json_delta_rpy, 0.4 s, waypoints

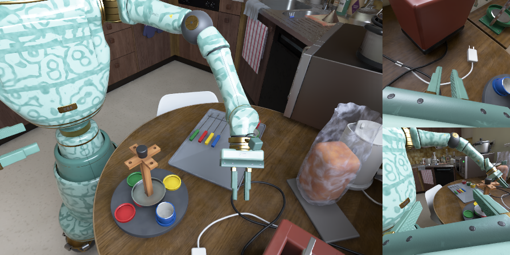R 376 -107 262, -22 97 -7, 97 22 11, 110. L 691 318 107, 61 -41 -68, -56 -83 0, 20. Base. Camera 938 8 648, -65 41 -64, 52 85 1

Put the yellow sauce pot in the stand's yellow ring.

{"left": {"position": {"x": -0.5, "y": 92.4, "z": 11.0}, "rotation": {"roll": 0.1, "pitch": -0.2, "yaw": 5.1}}}
